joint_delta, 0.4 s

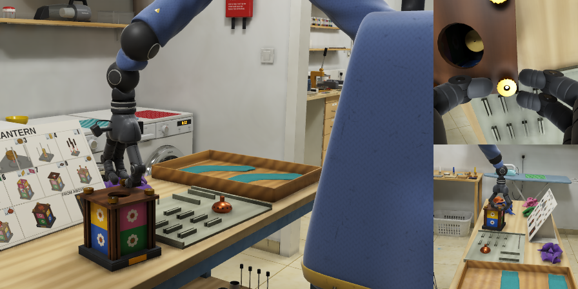R joints 135 0 -138 108 -34 30 -149, 693 76 156, 0 0 -100, 95 -30 0, 29, tips 0 -27 159, 15 25 161, -15 25 160. Torso joints 628. Camera -242 975 506, 58 -79 -19, -80 -59 2

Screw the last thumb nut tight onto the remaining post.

R508493487502520503400501t500499500i500500500m500501500
